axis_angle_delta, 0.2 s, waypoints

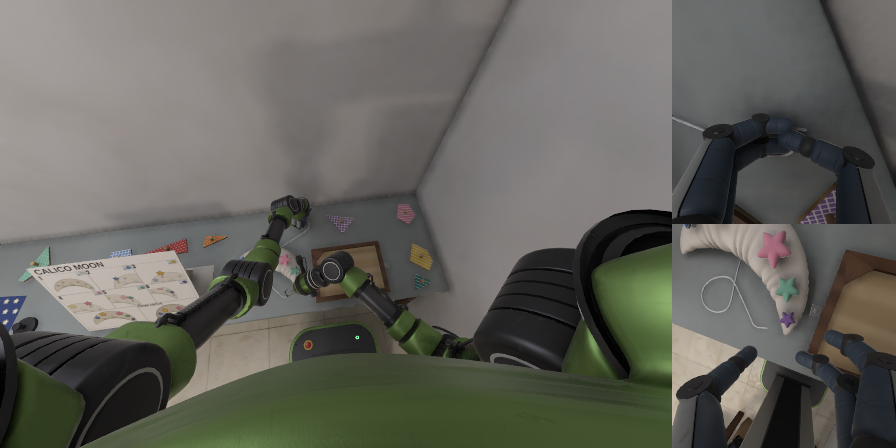R 315 76 121, 20 24 -95, 39 -91 -15, 57, tips 0 -39 145, 12 51 146, -12 20 146. L 624 64 5, 0 0 -100, 79 -62 0, 0, tips 0 3 127, 12 0 129, -12 0 129. Base. Head -8 62. Camera 98 -9 955, 46 -6 -88, -14 -99 0

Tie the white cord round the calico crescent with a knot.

right position: -0.1 0.0 0.0; rotation: -0.07 -0.99 0.08 0.1; thumb: 0.0 0.0 0.1; index: 0.0 0.0 0.0; middle: 0.0 0.1 0.1
left position: -1.3 0.6 3.1; rotation: 0.90 0.01 0.43 0.1; gripper: 0.1; thumb: 0.0 -1.5 -1.1; index: 0.0 1.2 -0.8; middle: 0.0 1.2 -0.8
